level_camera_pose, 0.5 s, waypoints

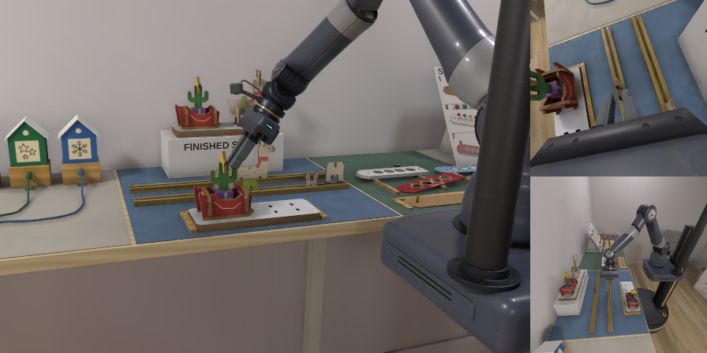R -61 292 1098, -54 82 -19, -33 0 94, 16. Base. Camera 371, 1 28 96, 100 -3 0
R485573524446582481467500594016 B500500500

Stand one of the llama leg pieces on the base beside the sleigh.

R479582523446582481468500595016 B500500501
